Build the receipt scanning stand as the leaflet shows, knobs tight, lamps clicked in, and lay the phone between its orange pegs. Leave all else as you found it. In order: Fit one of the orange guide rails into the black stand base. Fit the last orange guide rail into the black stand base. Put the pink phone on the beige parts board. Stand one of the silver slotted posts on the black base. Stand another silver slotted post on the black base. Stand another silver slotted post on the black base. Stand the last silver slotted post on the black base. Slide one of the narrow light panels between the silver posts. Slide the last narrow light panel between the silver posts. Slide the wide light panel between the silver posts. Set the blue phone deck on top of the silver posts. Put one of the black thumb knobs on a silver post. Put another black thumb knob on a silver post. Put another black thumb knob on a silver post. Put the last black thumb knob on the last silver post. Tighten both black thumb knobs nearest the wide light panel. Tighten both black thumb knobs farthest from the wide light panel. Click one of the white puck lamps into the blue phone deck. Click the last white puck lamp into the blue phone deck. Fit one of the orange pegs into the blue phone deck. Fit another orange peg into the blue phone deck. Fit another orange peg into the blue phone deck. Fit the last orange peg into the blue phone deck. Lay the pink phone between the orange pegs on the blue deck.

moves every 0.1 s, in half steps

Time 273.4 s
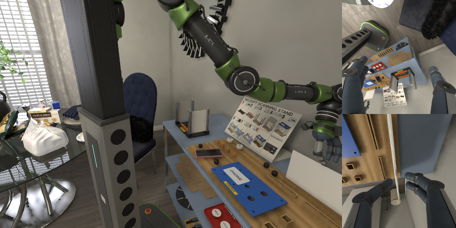C521 R642599376522596481593486534026t500478646i512521647m488521647e562528401 L395552576532594490530500595126t500575645i512426647m488426647e411548506

R499512499
hold
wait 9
R497498500
R496498502
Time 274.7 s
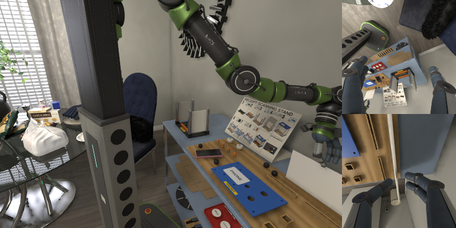C521 R642601376521596481593486535026t500478646i512521647m488521647e562528401 L395552576532594490530500595126t500575645i512426647m488426647e411548506

hold
hold
hold
hold
R494512500
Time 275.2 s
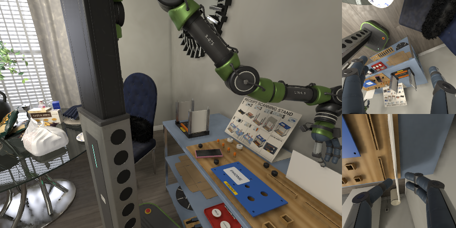C521 R642601376521596481593486535026t500478646i512521647m488521647e562528401 L395552576532594490530500595126t500575645i512426647m488426647e411548506

R493524502499500501500
R493534502
R496536502
R497532500
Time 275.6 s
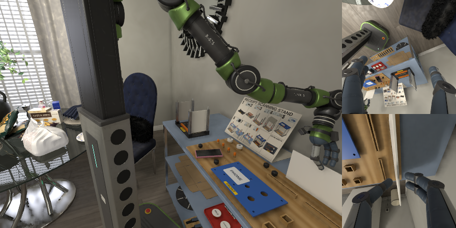C521 R641605377521596480593487535026t500478646i512521647m488521647e563527401 L395552576532594490530500595126t500575645i512426647m488426647e411548506

R497526500
R497520500
R499514499
hold
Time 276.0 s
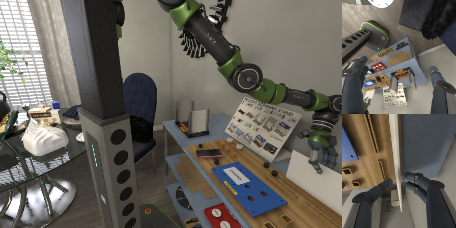C521 R641609377521596480593487535026t500478646i512521647m488521647e564526401 L395552576532594490530500595126t500575645i512426647m488426647e411548506

R499502499
hold
hold
Rt500505500i500495500m500495500
hold
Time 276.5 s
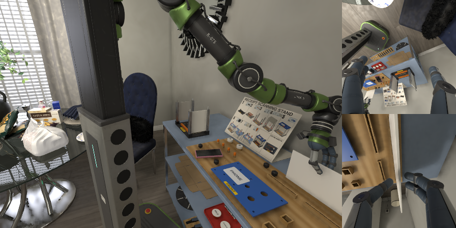C521 R641609377521596480593487535021t500480646i512519647m488519647e565526401 L395552576532594490530500595126t500575645i512426647m488426647e411548506

Rt500505500i500495500m500495500
Rt500505500i500495500m500495500
Rt500505500i500495500m500495500
Rt500505500i500495500m500495500
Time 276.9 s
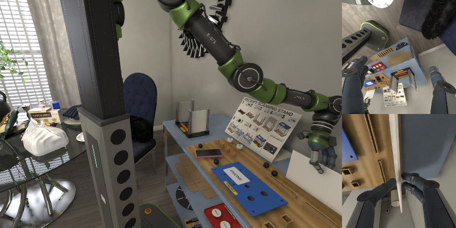C521 R641609377521596480593487535009t500486646i512513647m488513647e565526401 L395552576532594490530500595126t500575645i512426647m488426647e411548506

Rt500505500i500494500m500494500
Rt500505500i500494500m500494500
Rt500505500i500494500m500494500
Rt500504498i500496498m500496498
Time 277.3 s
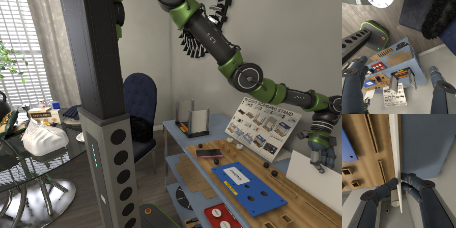C521 R641609377521596480593487535001t500490646i512508648m488508648e565526401 L395552576532594490530500595126t500575645i512426647m488426647e411548506

Rt500514492i500489494m500490494
Rt500522486i500483490m500483490
Rt500524485i500481490m500481490
Rt500523487
Rt500522487
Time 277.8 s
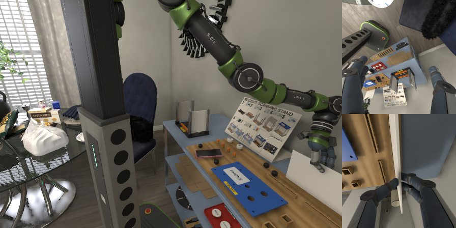C521 R641609377521596480593487535000t500493644i512507646m488507646e565526401 L395552576532594490530500595126t500575645i512426647m488426647e411548506

Ri500481490
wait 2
R495470509500496500500
R488442522501490499500
R478426556500472497500
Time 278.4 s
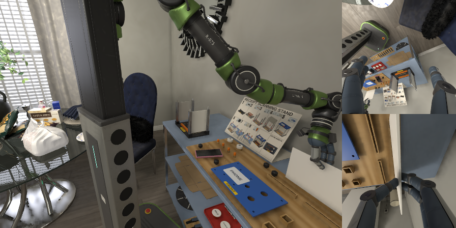C521 R641605378522596481592487537000t500493644i512507646m488507646e562528401 L395552576532594490530500595126t500575645i512426647m488426647e411548506

R465426587500454494500
R454432613500438492500
R447436623498430490500
R442438626498428490500
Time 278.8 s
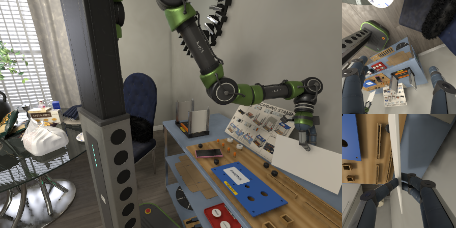C521 R635594395531595489575483564000t500493644i512507646m488507646e547539408 L395552576532594490530500595126t500575645i512426647m488426647e411548506

R438440625497428492500
R435442622497432494500
R430444621496432496500
R429444620497434497500
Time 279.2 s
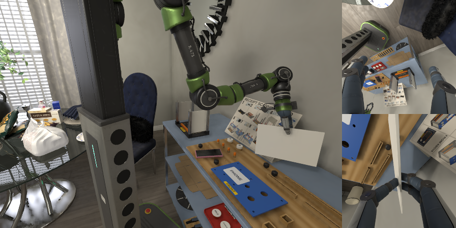C521 R625586415536593499547483587000t500493644i512507646m488507646e532545412 L395552576532594490530500595126t500575645i512426647m488426647e411548506

R427444618496434499500
R429444620497436500500
R433444621497436500500
R437444622497436500500
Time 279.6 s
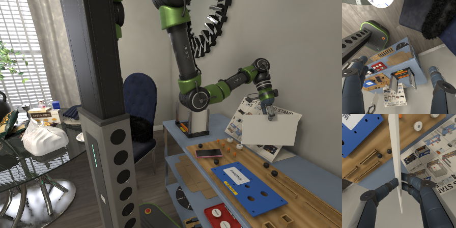C521 R615577434535593509514485598000t500493644i512507646m488507646e522548414 L395552576532594490530500595126t500575645i512426647m488426647e411548506

R439444624497436500500
R440446625496436502500
R440448625497436503500
R439450626497436503500
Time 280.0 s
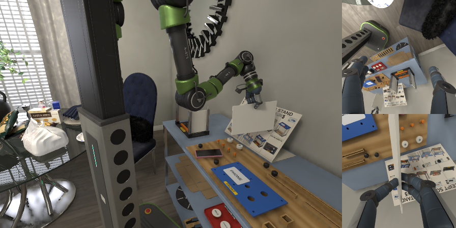C521 R607570451530594517485487598000t500493644i512507646m488507646e519548417 L395552576532594490530500595126t500575645i512426647m488426647e411548506

R439452626499438504500
R439456626497438506500
R439458629497438506500
R439460629497440509500
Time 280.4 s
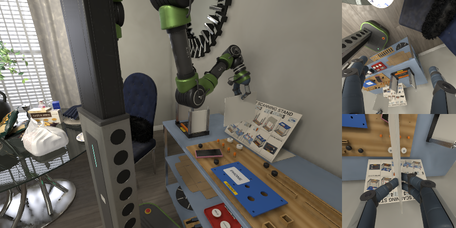C521 R596562474520595524450488586000t500493644i512507646m488507646e519547423 L395552576532594490530500595126t500575645i512426647m488426647e411548506

R441462631497440509500
R439464632497440509500
R439468632497438509500t500521488i500480489
R436470632497436506500
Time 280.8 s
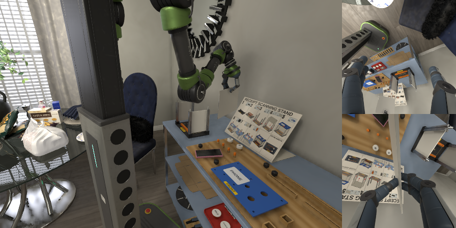C521 R588558492509596527429487569000t500493644i512507646m488507646e522545432 L395552576532594490530500595126t500575645i512426647m488426647e411548506

R438472631499436504500
R436472632501436501500
R439474632501436501500
R438474634501436501500
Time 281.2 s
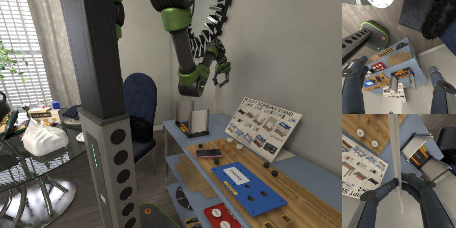C521 R576553516497596526408487538000t500492644i512507646m488507646e523541442 L395552576532594490530500595126t500575645i512426647m488426647e411548506

R438474634501434501500
R438474634501434501500
R439472632503434500500
R438472631503436500500
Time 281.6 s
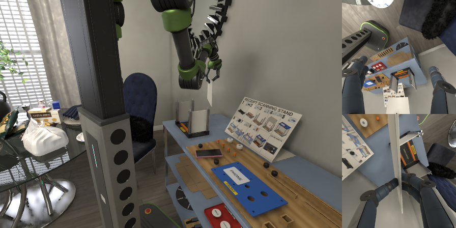C521 R567550537487596523401486504000t500492644i512507646m488507646e524535454 L395552576532594490530500595126t500575645i512426647m488426647e411548506

R440474628503438500500
R444476618501444499500
R452480601501452499500
R466494572503464500500
